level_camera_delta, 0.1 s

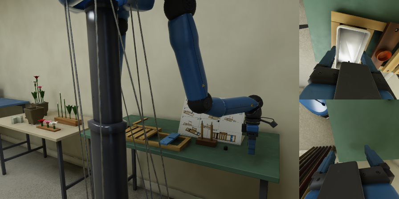R 485 414 957, 0 100 0, 41 0 91, 94. L -348 435 1548, 0 100 -1, 85 0 -52, 79. Base. Camera 1306, 0 17 99, 100 2 0

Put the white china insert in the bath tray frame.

R500500500 L501512501501500500490 B500500500
